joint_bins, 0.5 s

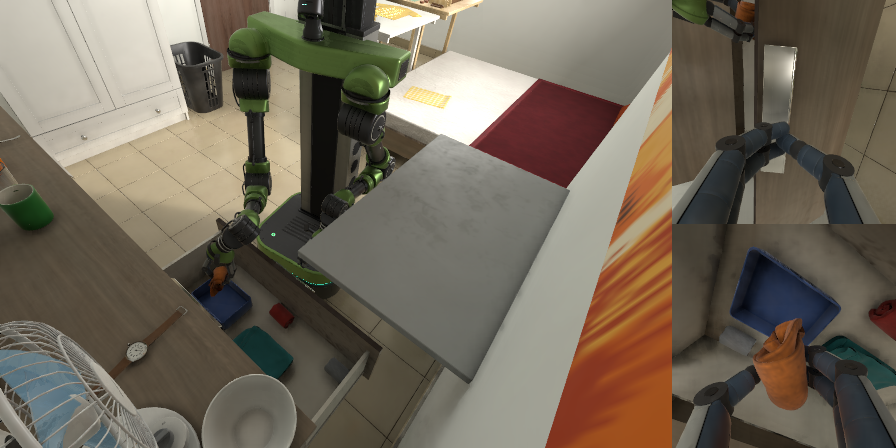R joints -35 16 95 -50 -98 -92, 569 -14 498, 29 0 -96, -46 87 -14, 17, tips 0 -18 145, 12 16 147, -12 15 147. L joints -3 -43 142 1 -77 -6, 361 194 513, 88 -12 -47, -46 7 -89, 0, tips 0 0 143, 12 -3 145, -12 -3 145. Torso joints 219. Base. Camera 939 610 1487, -61 -31 -73, -52 85 7

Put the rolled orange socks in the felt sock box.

135 138 96 147 111 179 31 128 128 128 128 128 128 128 128 128 128 128 128 128 128 128 0 128 128 128 128 128 128 128 128 128 128 128 128 128
